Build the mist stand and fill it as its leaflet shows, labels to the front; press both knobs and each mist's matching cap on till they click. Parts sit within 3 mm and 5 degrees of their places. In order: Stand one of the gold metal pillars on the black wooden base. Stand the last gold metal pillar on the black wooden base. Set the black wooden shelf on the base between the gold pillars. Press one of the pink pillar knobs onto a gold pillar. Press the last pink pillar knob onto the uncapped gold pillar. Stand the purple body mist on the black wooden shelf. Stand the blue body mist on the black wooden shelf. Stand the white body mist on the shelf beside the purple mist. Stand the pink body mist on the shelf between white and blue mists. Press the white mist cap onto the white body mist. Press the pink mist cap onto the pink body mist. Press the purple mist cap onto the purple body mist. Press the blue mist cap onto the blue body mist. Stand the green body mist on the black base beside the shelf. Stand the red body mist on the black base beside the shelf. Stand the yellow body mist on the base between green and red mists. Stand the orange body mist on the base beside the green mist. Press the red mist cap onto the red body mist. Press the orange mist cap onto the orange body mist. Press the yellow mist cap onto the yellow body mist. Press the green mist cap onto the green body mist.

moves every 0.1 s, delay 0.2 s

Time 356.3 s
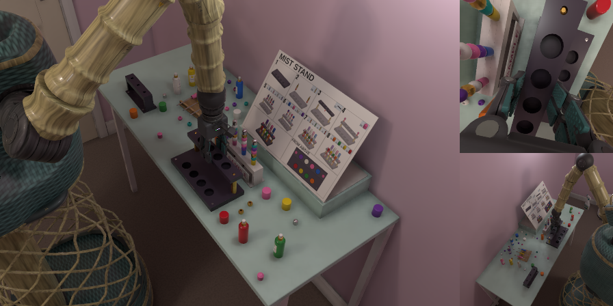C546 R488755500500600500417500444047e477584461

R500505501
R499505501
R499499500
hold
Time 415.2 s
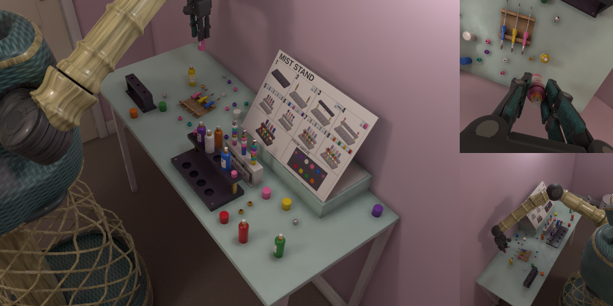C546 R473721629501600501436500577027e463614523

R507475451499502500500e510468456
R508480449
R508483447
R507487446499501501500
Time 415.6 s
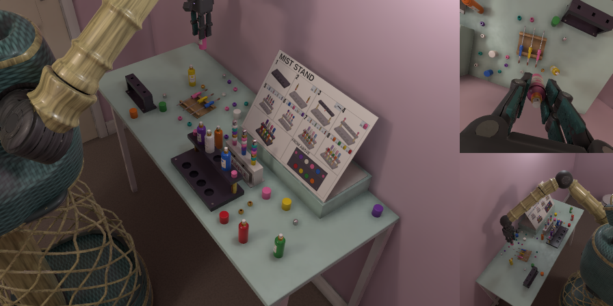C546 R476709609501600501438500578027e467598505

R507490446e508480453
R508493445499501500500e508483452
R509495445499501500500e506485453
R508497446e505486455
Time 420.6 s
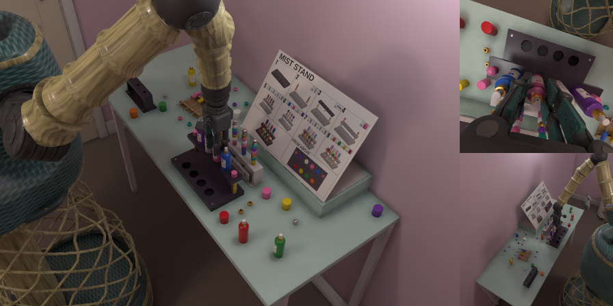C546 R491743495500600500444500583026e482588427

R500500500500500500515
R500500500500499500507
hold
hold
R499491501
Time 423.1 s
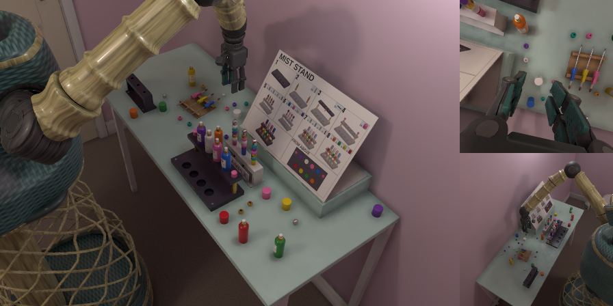C546 R504738567499600499444500583046e488603477

R501543504e506525519
R500530501501500499505
R500514500
R500503500500500500500
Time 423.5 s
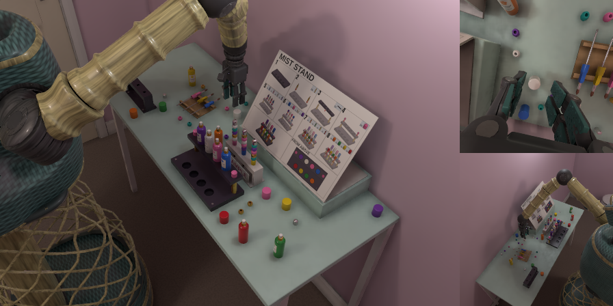C546 R505758572499600500444500583046e491616488

R499500499500500500497
hold
hold
hold
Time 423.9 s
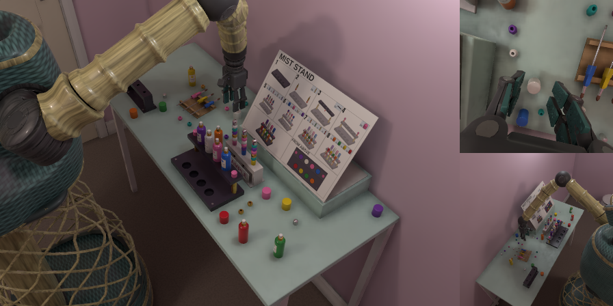C546 R505762572500600500444500583050e492618490

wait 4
R500499499
hold
R500500500
hold
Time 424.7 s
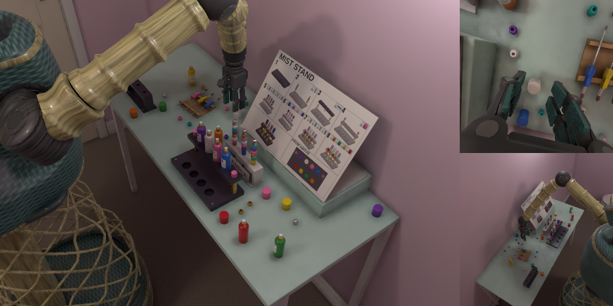C546 R505761572500600500444500583048e492618490

R500501501500500500495
R505512504
R509525507500500500493
R508529505
R504525502e505518508
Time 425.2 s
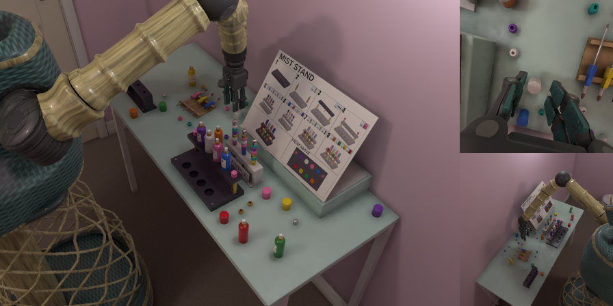C546 R506763573500600500444500583043e492620491

R500514500
hold
hold
hold
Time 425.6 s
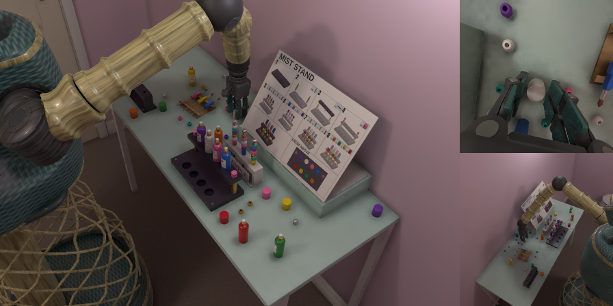C546 R508774574500600500444500583040e494628495

R500500500500500500460
hold
hold
hold
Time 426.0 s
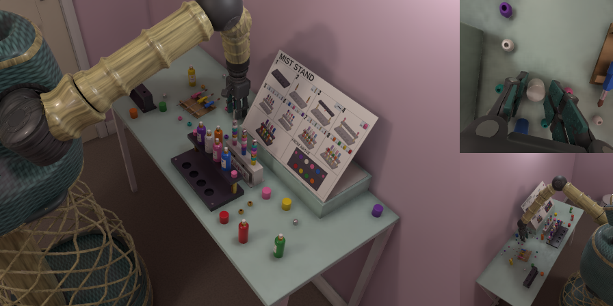C546 R508774574500600500444500583038e494628495

hold
hold
R499482500
R499464499
R499453497e495471480
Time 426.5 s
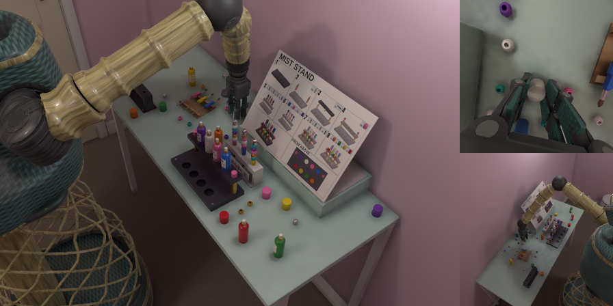C546 R508774574500600500444500583027e494628495

R498451495e495471477
R498451492e494470475
R496451488e493469473
R493453482e492469470
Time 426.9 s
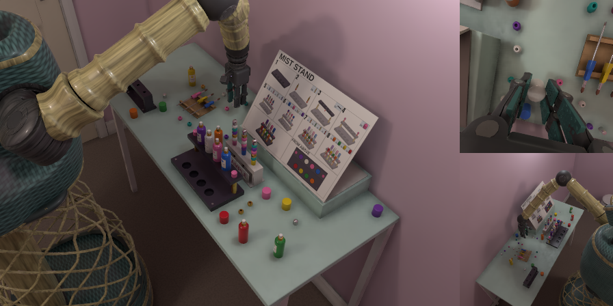C546 R508756573500600501444500583027e491615487

R492455477e490469467
R490461471e490471465
R488466465e490472462
R486475459e491475461
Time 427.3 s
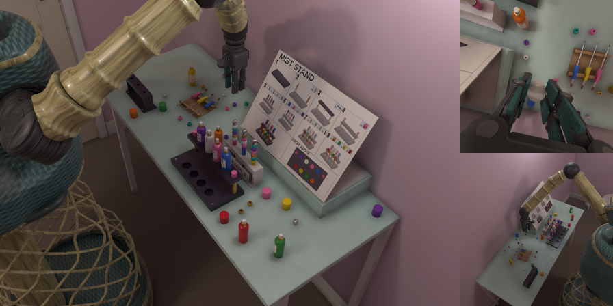C546 R505735565500600501444500583027e487601474

R485483455e491479460
R485490453e491482461
R484495452e492485462
R484499452e492487464
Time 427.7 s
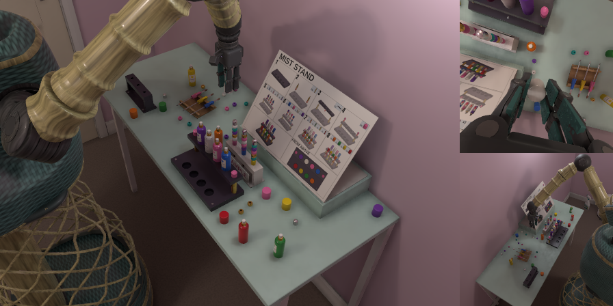C546 R499723548500600501444500583027e483590457

R483501451e490488464
R483502451e489489464
R484502452e489491465
R485504455e490493468
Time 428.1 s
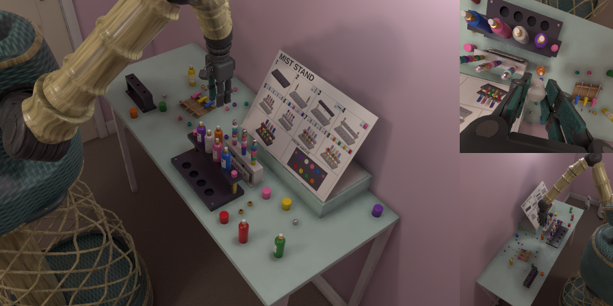C546 R492722527500600501444499583027e478583440

R486508460e492495475
R491514475e499499492
R496518491e505503509
R500513500e505503511
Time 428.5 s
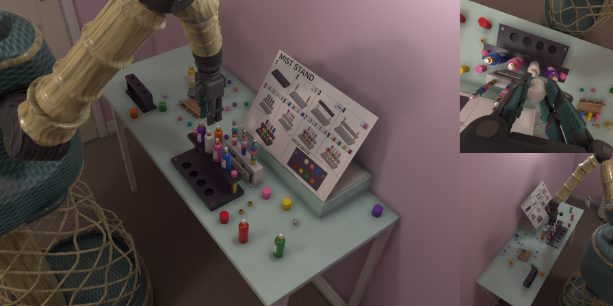C546 R485725508500600501444499583027e474580426

R500505501e502502504
hold
hold
hold
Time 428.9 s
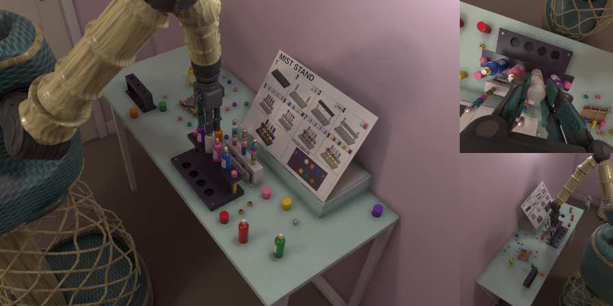C546 R484730505500600500444500583027e476581428

R500502501
R500504500
R500506500
R500506501
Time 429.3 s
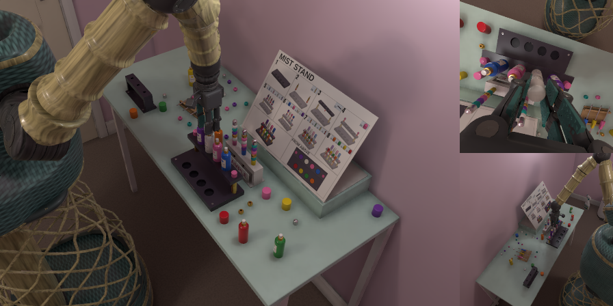C546 R484730505500600500444500583027e476581428

R499505501
R499505500
R500505499
R500506500
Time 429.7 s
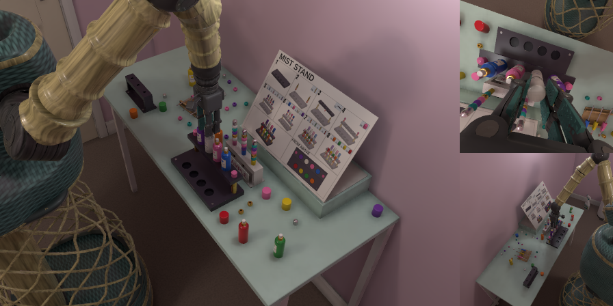C546 R484733505500600500444500583027e476581431

R500506500
R500505500
R499506500
R499508500
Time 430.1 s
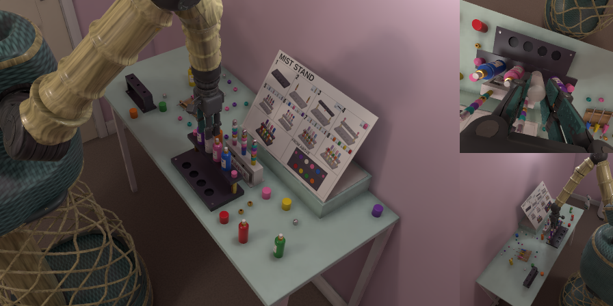C546 R484735505500600500444500583027e477582433

R501500501
R501500500
R500501500
hold
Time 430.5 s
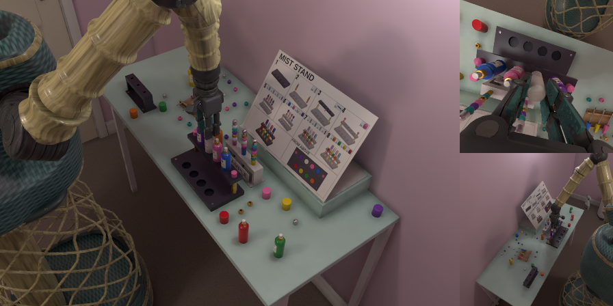C546 R484735505500600500444500583027e477582433

hold
hold
R500500500
hold
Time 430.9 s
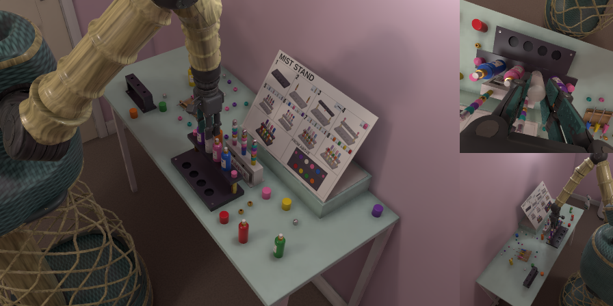C546 R484735505500600500444500583027e477582434

hold
hold
hold
R500500500500500500515
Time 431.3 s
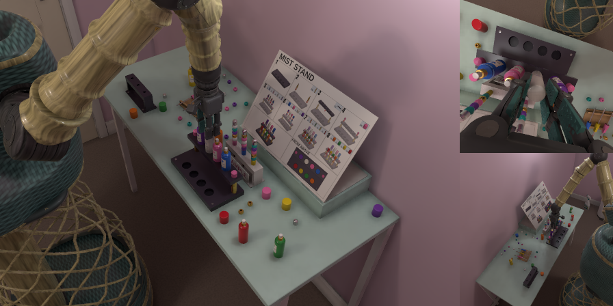C546 R484735505500600500444500583027e477582433

R500500500500500500508
hold
hold
R501492499500498500500
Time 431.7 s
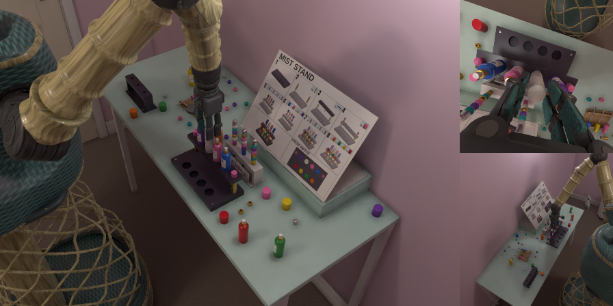C546 R484735505500600500444500583035e477582433

R504476497500493500500
R513470490500488500503e497503455
R528478479500483500500e505514446
R541491471499481500500e511523446
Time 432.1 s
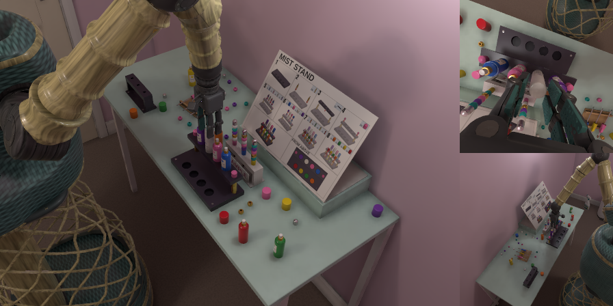C546 R485731505500600500440500580035e476581428

R546498469499481500500e511527450
R545502469500480500503e510528455
R544503468499479500500e509528459
R543509469499477500500e510530465
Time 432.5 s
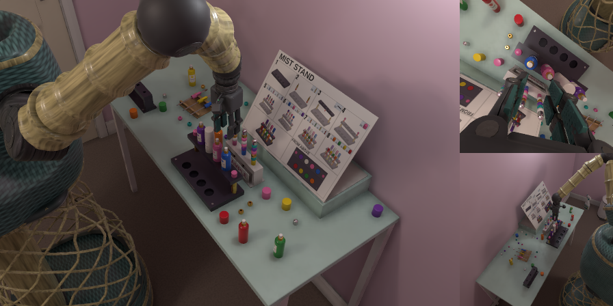C546 R501724494500600500421500561038e479590404

R541520471499474500500e513533472
R536531475499473499504e516533480
R529540480500474499500e518533489
R521546485500476499500e519531497
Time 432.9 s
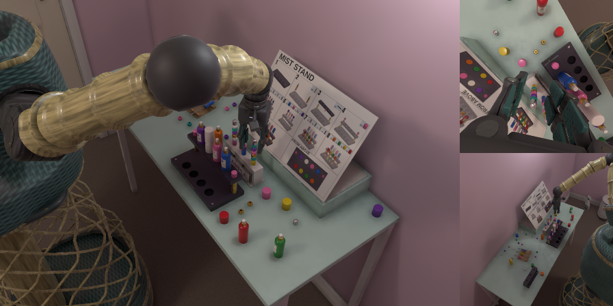C546 R519729480499600500404499529041e484604388

R514551490500477499500e520530504
R508550494500480499500e519527509
R503545497500484499500e517523511
R501531499500489499505e512515509
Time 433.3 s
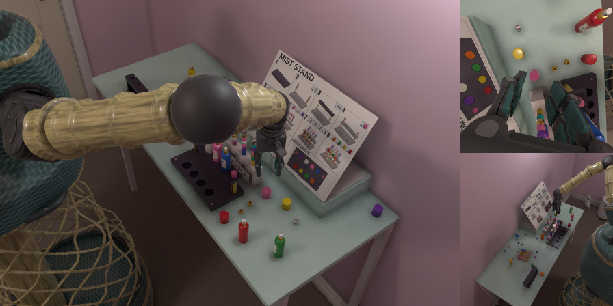C546 R530748473499600500400499492045e492618385

R499515500
hold
R499500500500500500500
hold
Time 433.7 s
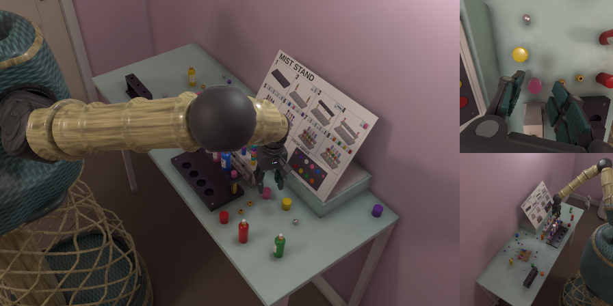C546 R531762472500600500403500476050e497625389

hold
R499499500500500500503
R499499500
R499500500500500500497
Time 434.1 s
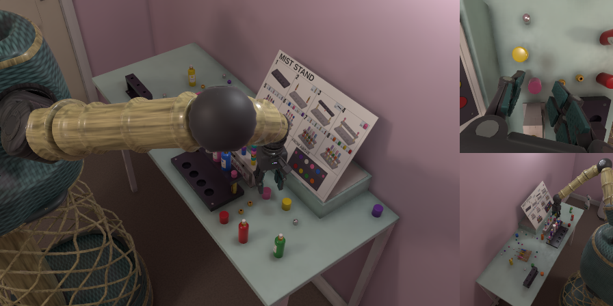C546 R531762472500600500403500476050e497625389

hold
hold
R498512507500500500495
R497525512500500500492
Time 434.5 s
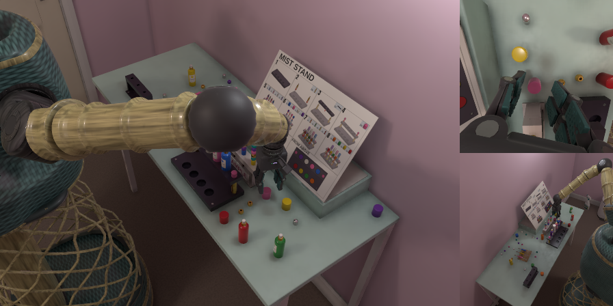C546 R531762472500600500403500476048e497625389

R498528510e513512520
R500523504e509512511
R499512499e504507505
Re501502501
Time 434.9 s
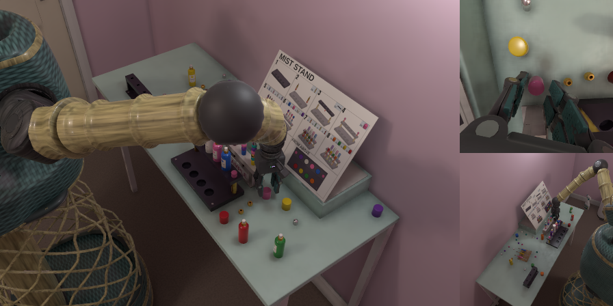C546 R530771476499600500403499476040e501628396

R499499501
hold
hold
R500500500500500500460
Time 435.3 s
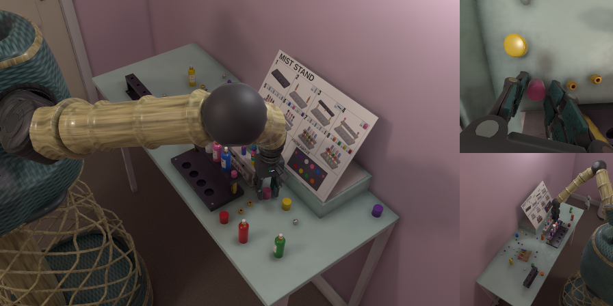C546 R530774475500600500403500476040e503629397

hold
hold
hold
hold
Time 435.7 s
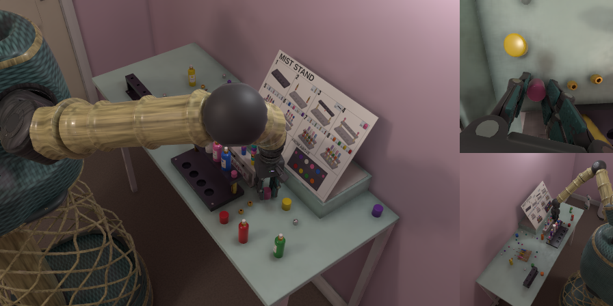C546 R530774475500600500403500476027e503630397

hold
R499482501
R499465501e487484485
R498454501e484482481
R497451501e482480481
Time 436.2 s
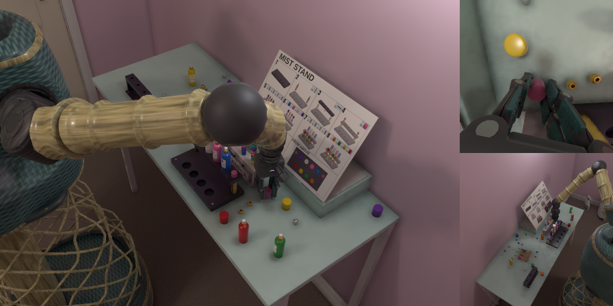C546 R530771475500600500403500476027e502628396

R495450503e482479484
R493450504e482480485
R490451506e483480488
R485452508e483480491
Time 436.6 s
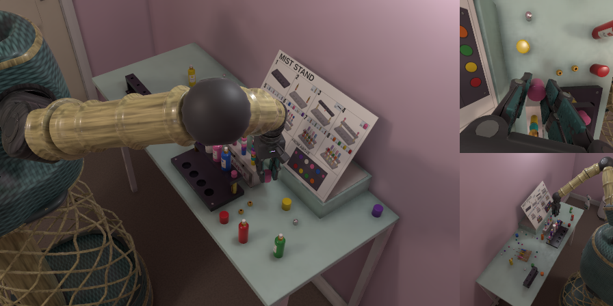C546 R529751476500600501403500476027e494619388

R479456511e484480495
R473462514e486480499
R466473518e490481506
R460484521e494482513
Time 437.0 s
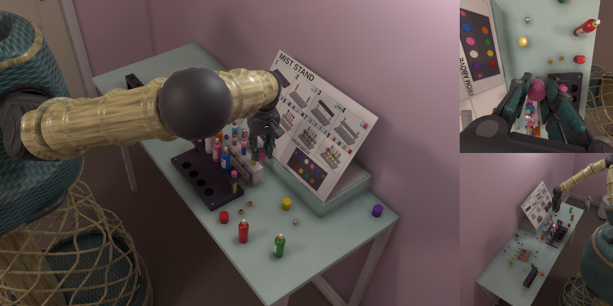C546 R522730479500600501403500476027e486611383

R456494523e497483519
R455499523500500500500e499484523
R458505521e502487525
R463509519e504490526
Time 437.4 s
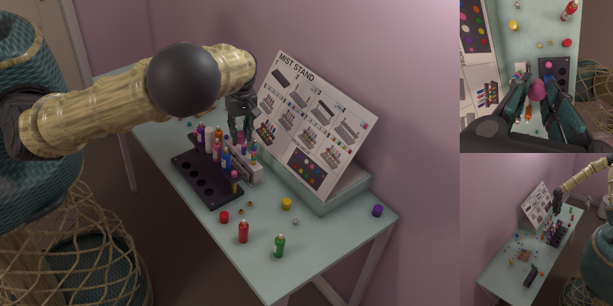C546 R506722488500600500403500476027e483602388

R477516512
R492519504
R499513500
hold
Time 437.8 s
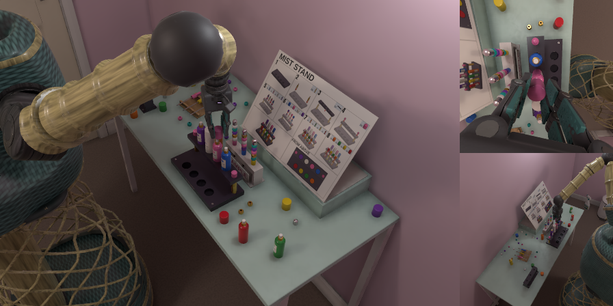C546 R491726495501600499403501476027e484597400

hold
hold
hold
hold
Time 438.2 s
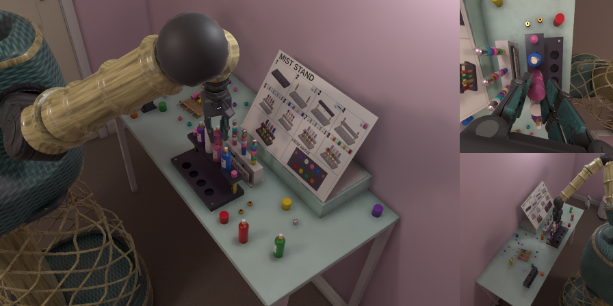C546 R491730495500600500403500476027e485598401

R500501500
R499503501
R499505501
R500505500
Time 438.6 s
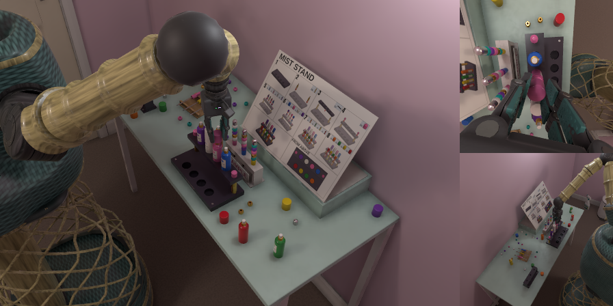C546 R491730495500600500403500476027e485598401

R500505500
R499505500
R499505500
R500505501
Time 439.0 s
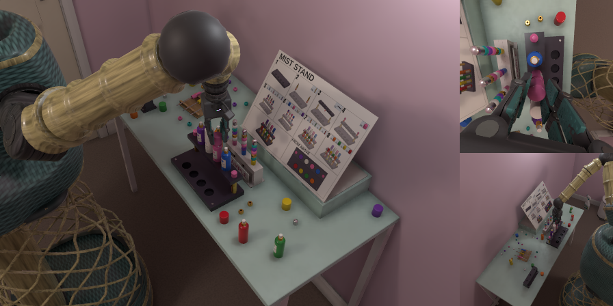C546 R491732495500600500403500476027e486599403

R500505500
R500504500
R499505500e503505500
R499505500
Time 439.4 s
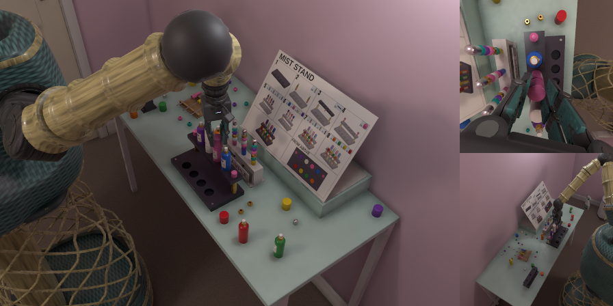C546 R491734495500600500403500476027e487599404

R500506500
R500508501
R500509500
R500500500
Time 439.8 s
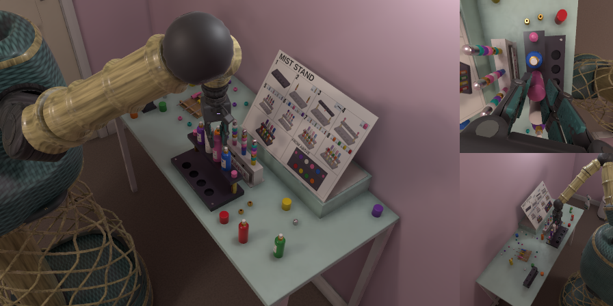C546 R491735495500600500403500476027e488600404

hold
hold
hold
hold
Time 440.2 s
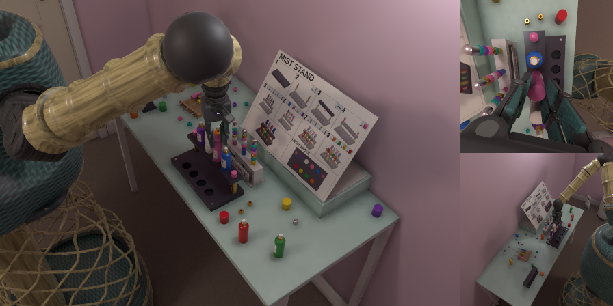C546 R491735495500600500403500476027e487600404

hold
R500501500500500500515
R500501500500500500509
hold
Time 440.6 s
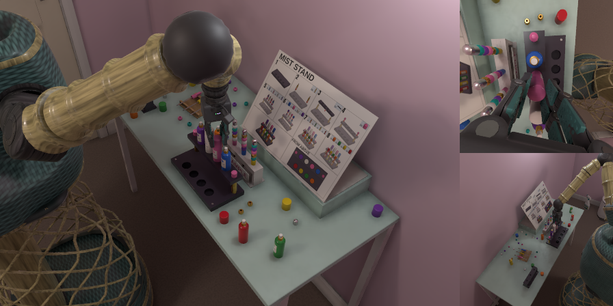C546 R491735495500600500403500476027e488600404

hold
R500493500500502500500
R503477498501507501500
R510467493502513501500e485495469
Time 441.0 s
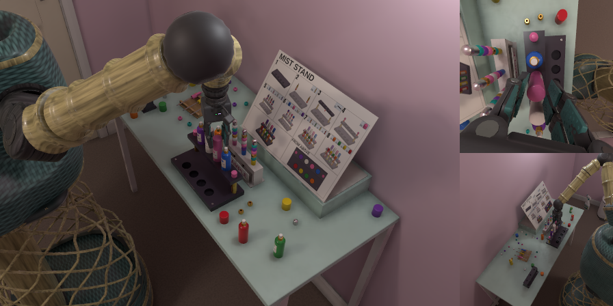C546 R491735495500600500403500476036e488600404

R524469483503519501500e484502459
R537479475503521501505e486508457
R544489472503518501500e490513461
R546495471502516501500e493515467
